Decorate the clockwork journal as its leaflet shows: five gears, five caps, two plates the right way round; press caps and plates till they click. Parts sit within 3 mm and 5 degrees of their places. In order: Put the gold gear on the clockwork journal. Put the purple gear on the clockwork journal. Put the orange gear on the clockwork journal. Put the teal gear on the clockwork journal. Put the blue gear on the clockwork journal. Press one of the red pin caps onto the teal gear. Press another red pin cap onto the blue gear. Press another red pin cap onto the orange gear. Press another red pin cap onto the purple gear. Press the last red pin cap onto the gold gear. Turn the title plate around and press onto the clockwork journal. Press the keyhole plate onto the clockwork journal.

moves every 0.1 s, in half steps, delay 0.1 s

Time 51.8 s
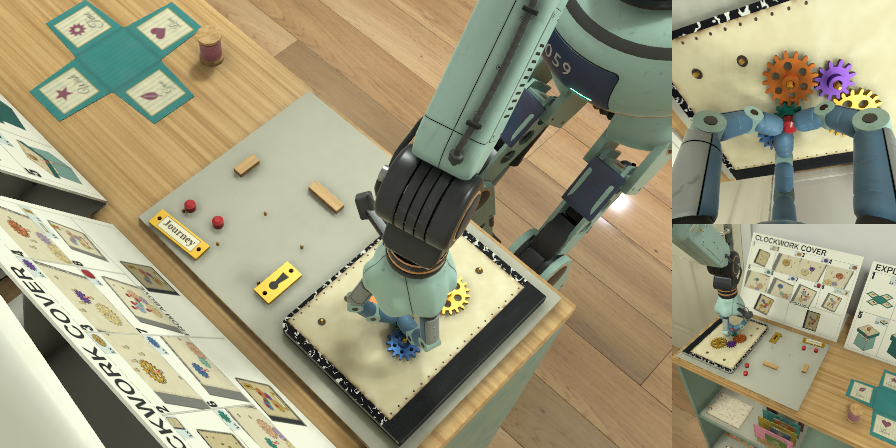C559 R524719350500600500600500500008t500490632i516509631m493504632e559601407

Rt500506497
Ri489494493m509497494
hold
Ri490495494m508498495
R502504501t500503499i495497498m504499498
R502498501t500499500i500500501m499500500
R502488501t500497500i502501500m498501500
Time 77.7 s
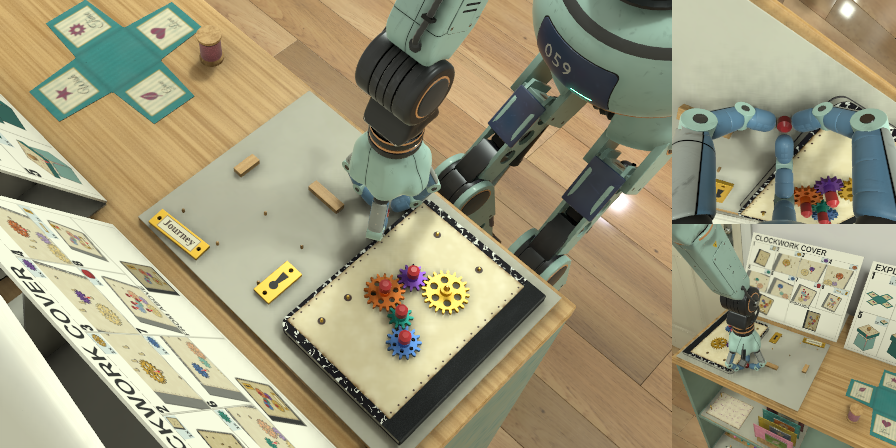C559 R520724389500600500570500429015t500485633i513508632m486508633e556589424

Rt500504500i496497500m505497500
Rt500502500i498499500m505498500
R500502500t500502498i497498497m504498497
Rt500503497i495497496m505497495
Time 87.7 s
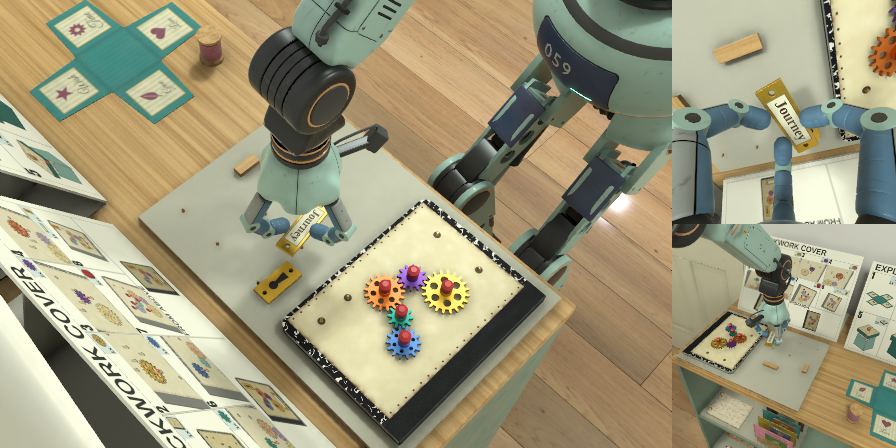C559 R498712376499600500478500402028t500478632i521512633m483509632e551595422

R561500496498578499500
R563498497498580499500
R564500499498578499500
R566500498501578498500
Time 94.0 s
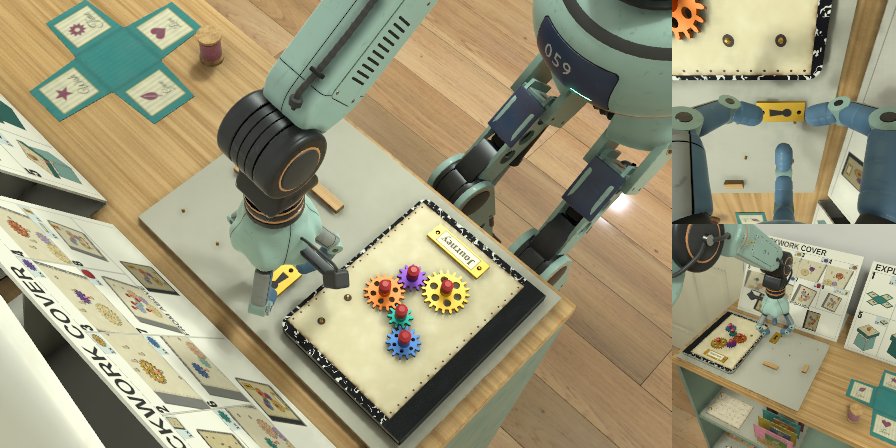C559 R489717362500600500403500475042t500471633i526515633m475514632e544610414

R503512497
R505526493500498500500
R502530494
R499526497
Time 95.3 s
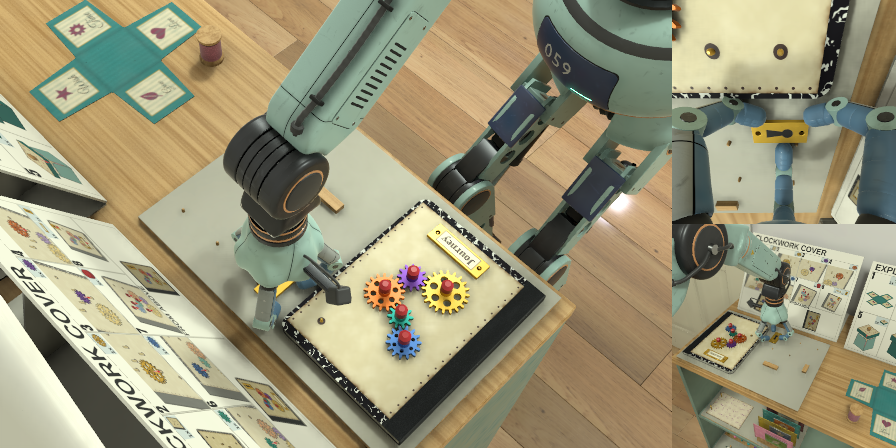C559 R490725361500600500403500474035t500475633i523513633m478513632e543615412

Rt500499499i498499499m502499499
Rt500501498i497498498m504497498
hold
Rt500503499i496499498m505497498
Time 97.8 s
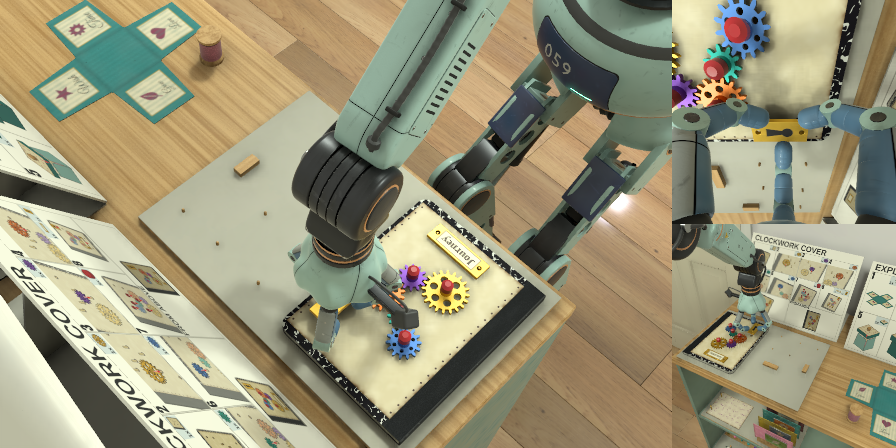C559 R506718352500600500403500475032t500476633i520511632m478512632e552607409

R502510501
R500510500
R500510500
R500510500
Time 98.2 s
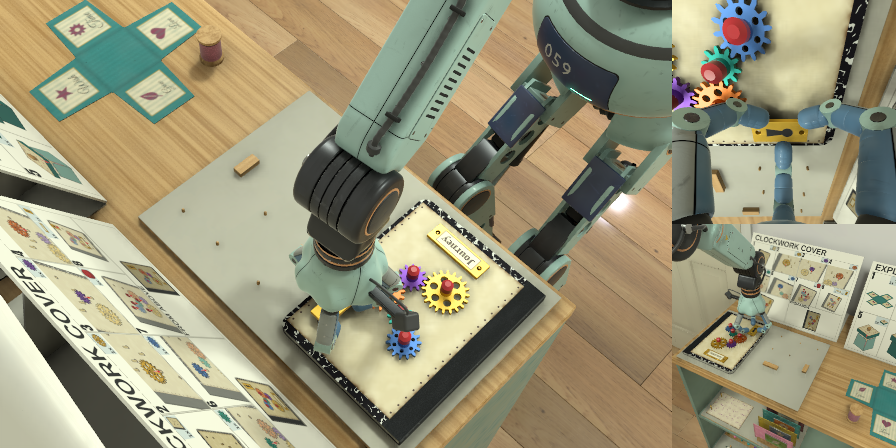C559 R506720352500600500403500475032t500476633i520511632m478512632e551608408

hold
hold
hold
R499504502t500503498i496500499m507495496
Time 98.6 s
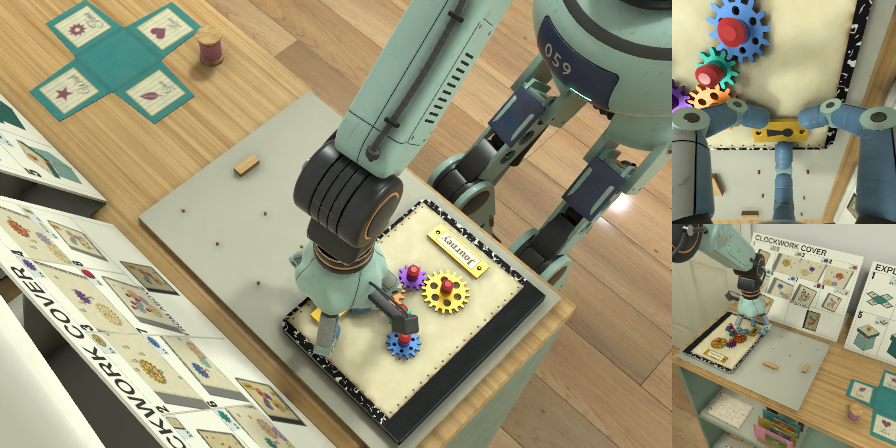C559 R506721352500600500403500475032t500476632i520511632m478512632e551609408

R499506502t500506497i492497497m511492494
R500508500t500508495i488496494m514491491
R500508500
R500512500i490498495
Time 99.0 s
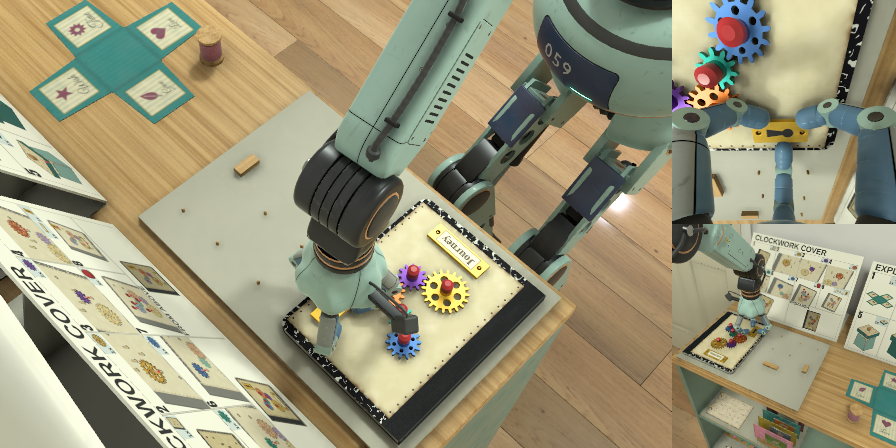C559 R506721352500600500403500475030t500477632i518508631m478513632e551609408

R500516500t500508496i491500497m514490492
R498518499i492502497
R498520499
R499522502i491498495m514492494
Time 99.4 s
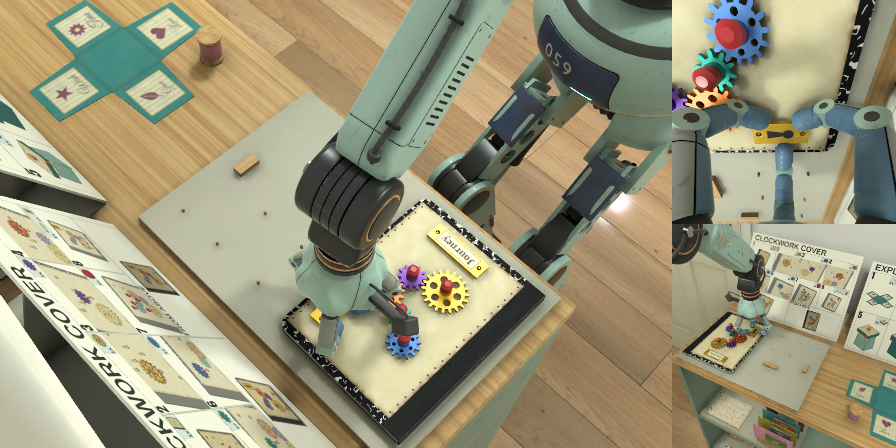C559 R506722352500600500403500475029t500477631i517507630m477513631e551609407

R499524502
hold
hold
R499514502t500505498i494499497m511493497
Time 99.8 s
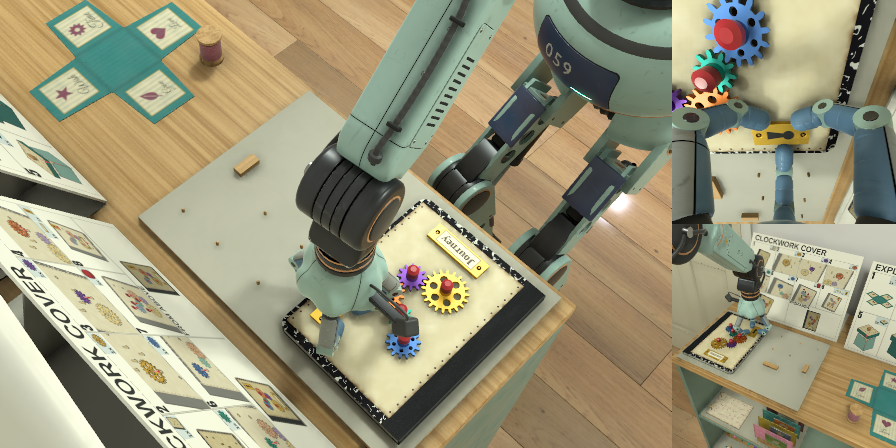C559 R506722352500600500403500475028t500478631i517506630m477514630e551610407

R499506502t500502499i498500499m504497499
R499500502t500499500i501501500m499500500
R499494502t500498500i502502500m498501500
R499482502
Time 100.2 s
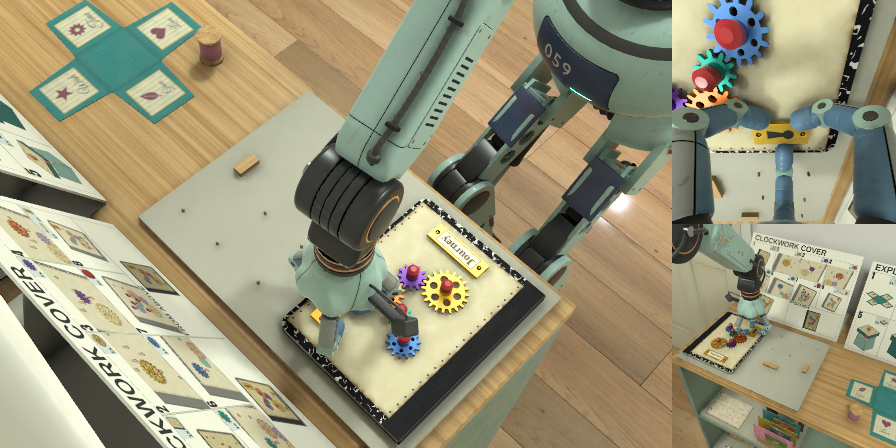C559 R506722352500600501403500475030t500477631i517506630m477513630e551609408

R498472499m500501500
R500468500t500499500i504503501m502499501
R500466500t500498501i504505502
R502458501500496500500i504505502m501499502
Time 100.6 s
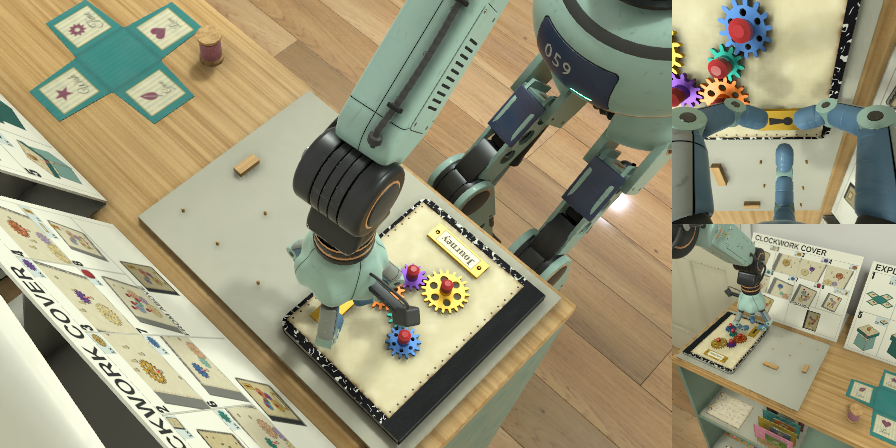C559 R506715353500600500403500475033t500475631i521509631m477514631e552605410

R502446505500494500500m500500501
R504434517500490500500t500499501i502502501m499500501
R507426529500486500500
R515436555502480501500
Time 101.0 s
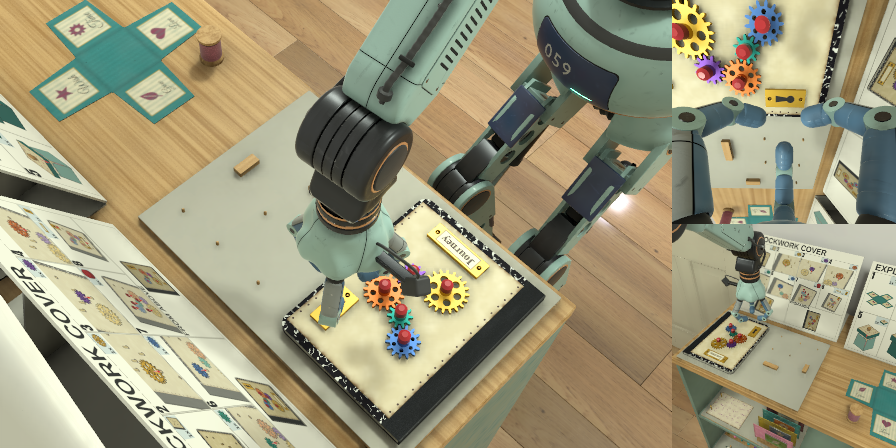C559 R507701356500600500405500468037t500473633i523513632m477513632e556596415

R521452577502478501500
R524472589501478498500i500501500
R525484592501478498500
R525490594503478499500
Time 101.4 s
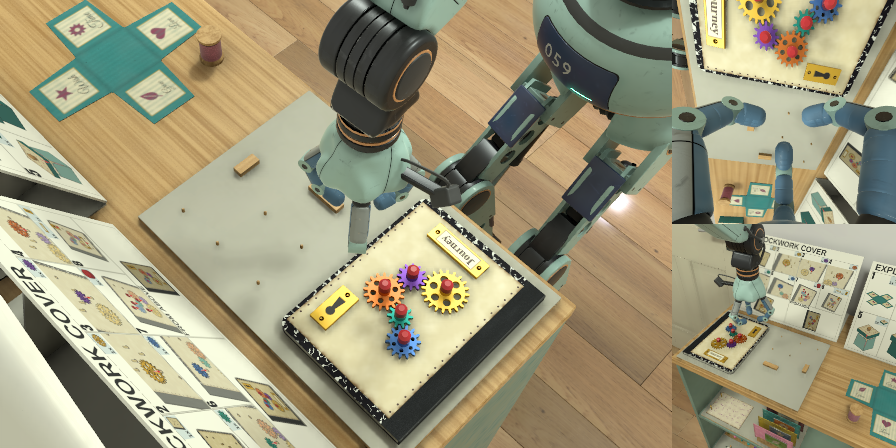C559 R512694374500600499412499452037t500473633i523513632m477513632e562583427

R524490589503480499500
R522492579503484499500
R520494570503488499500
R515494555501492498500
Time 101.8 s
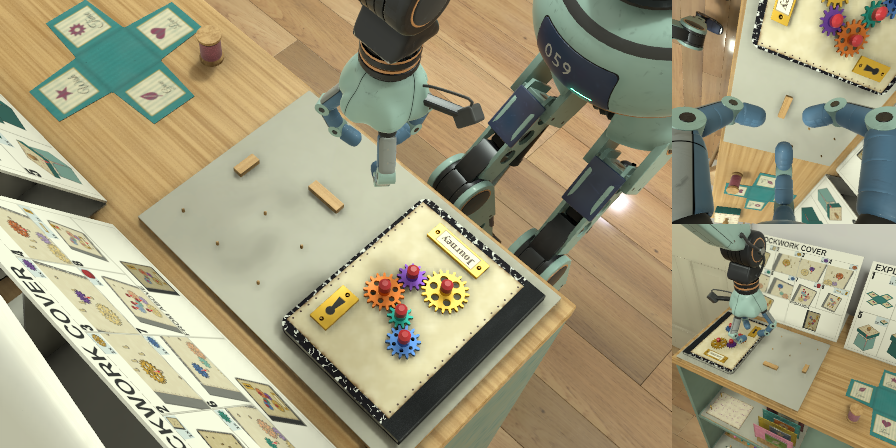C559 R517692392500600500419500441038t500473633i523514632m477513632e568575438

R509496539500494500500
R506498522
hold
hold
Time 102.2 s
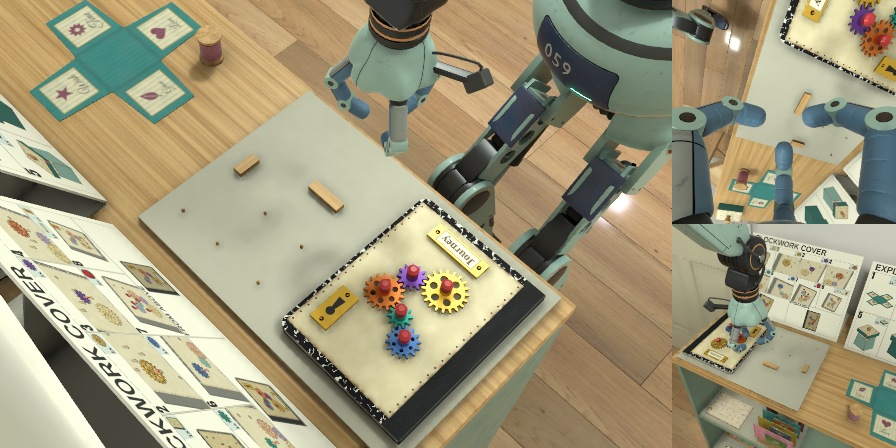C559 R518691397500600500421499439038t500473633i523514632m477513632e570573441

hold
hold
hold
hold
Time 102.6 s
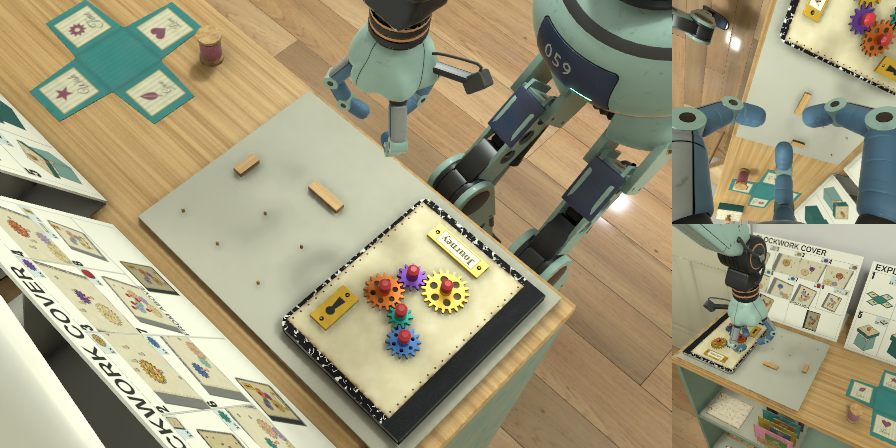C559 R518691397500600500421500439038t500473633i523514632m477513632e570573441

hold
hold
hold
hold
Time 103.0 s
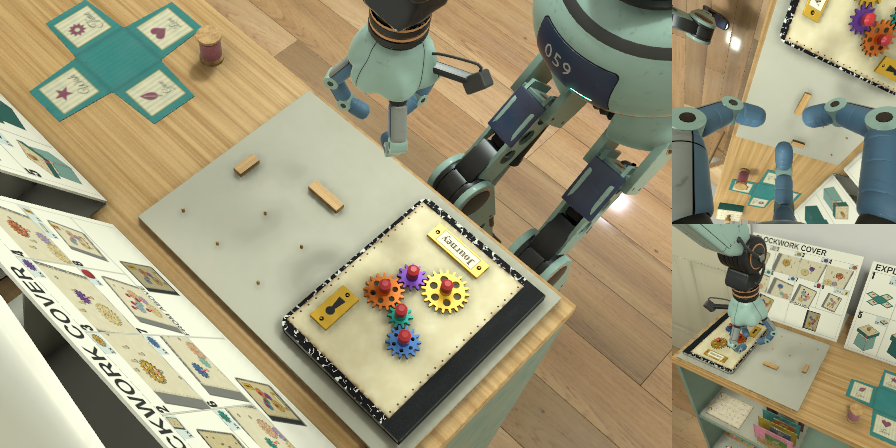C559 R518691397500600500421500439038t500473633i523514632m477513632e570573440

done
